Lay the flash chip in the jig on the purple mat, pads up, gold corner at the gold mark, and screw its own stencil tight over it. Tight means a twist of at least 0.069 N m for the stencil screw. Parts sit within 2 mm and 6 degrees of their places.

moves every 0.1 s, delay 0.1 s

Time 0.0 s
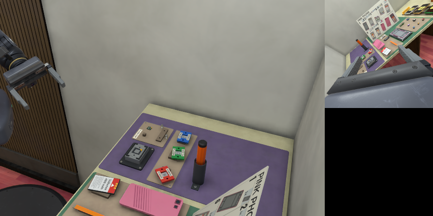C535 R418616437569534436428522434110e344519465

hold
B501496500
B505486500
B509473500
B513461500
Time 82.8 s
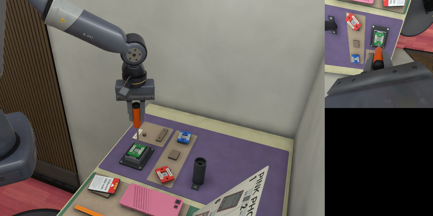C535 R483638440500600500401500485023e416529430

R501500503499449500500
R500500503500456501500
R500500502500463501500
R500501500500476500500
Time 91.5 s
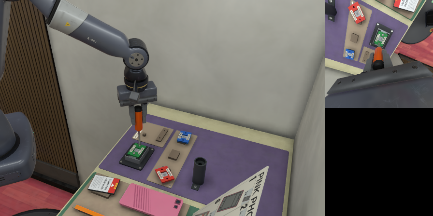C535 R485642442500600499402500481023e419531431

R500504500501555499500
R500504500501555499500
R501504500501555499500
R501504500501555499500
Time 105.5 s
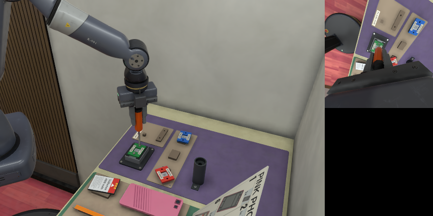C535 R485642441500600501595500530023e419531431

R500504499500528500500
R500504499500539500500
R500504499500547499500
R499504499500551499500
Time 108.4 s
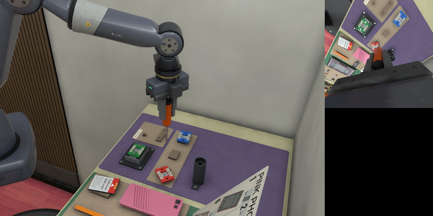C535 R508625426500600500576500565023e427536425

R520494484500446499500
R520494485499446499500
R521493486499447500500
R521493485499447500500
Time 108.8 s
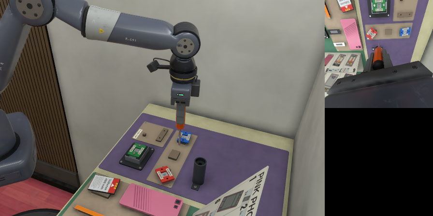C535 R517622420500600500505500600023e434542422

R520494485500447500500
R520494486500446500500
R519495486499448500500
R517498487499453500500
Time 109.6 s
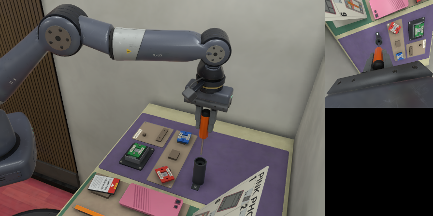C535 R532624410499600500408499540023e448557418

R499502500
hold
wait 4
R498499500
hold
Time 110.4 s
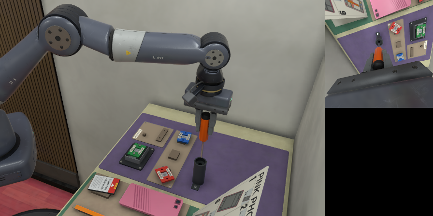C535 R532625410500600500408500540023e448557418

hold
hold
R499504500
R499511500
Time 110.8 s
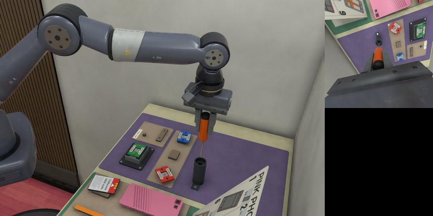C535 R531625410500600500408500540023e448557418

R499518501499500501500
R498524501
R499530500
R499531499
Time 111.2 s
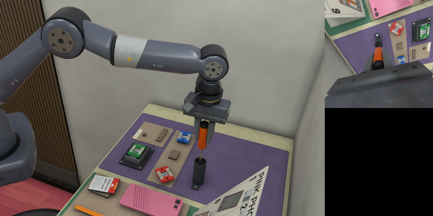C535 R531634411499600499408500540023e449559418

R499525499
R498518500
R499513500
R499511500
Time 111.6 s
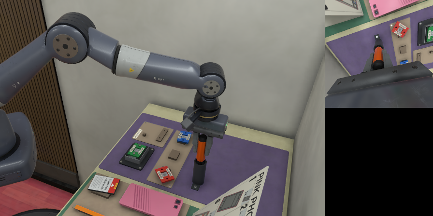C535 R531645411499600499408500540023e451562418

R499509500
R499507500
R499504500
hold
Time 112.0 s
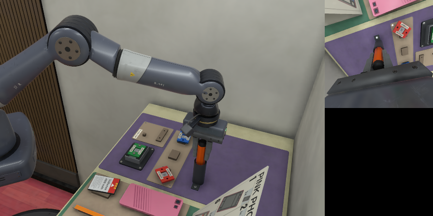C535 R531649411499600499408500540023e452563418

hold
R499498500500500500521
hold
hold
hold
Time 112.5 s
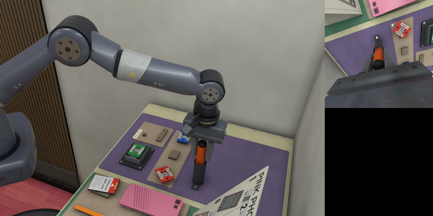C535 R531649411499600499408500540036e452564418

hold
R498495500
R498489500
R499479500
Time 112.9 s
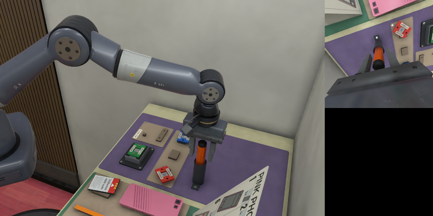C535 R531648411499600499408500540044e452563418

R499470500
R498461500
R495457500
R482462501
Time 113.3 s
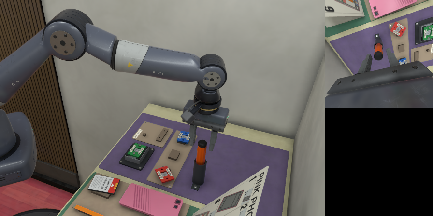C535 R531636411499600499408500540044e449559418

R469470502
R465480503
R468488503
R477494502
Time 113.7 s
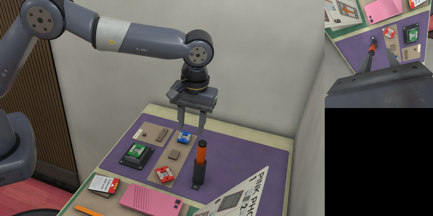C535 R521623411500600499408500540044e439546419

R486496500
R493498500
hold
hold
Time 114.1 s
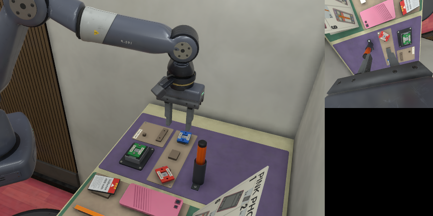C535 R514622411499600499408500540044e433541419

hold
hold
hold
hold
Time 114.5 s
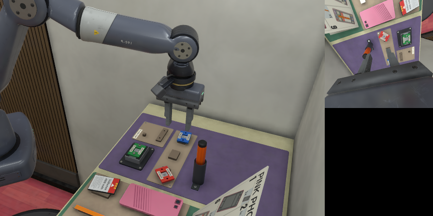C535 R514622412499600499408500540044e433541419

hold
hold
hold
hold
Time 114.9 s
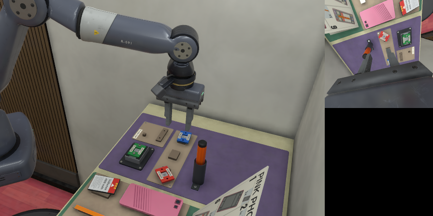C535 R514622412499600499408500540044e433541419

done
